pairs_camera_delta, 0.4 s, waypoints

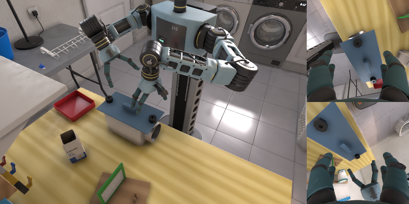R -128 -113 806, 48 78 39, 81 -57 14, 112, tips 19 -66 131, 19 66 131, -19 66 131, -19 -66 131. L -16 -2 758, -4 67 74, -80 42 -42, 112, tips 19 66 131, 19 -66 131, -19 -66 131, -19 66 131. Base. Camera 756, -1 -72 -69

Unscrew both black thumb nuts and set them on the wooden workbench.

R: position x=-54 y=+41 z=+19 rotation rx=+24.9 ry=+29.0 rz=+41.0 thumb thumb_x=+0 thumb_y=+0 thumb_z=+0 index index_x=+0 index_y=+0 index_z=+0 middle middle_x=+0 middle_y=+0 middle_z=+0 ring ring_x=+0 ring_y=+0 ring_z=+0 | L: position x=+0 y=+0 z=+0
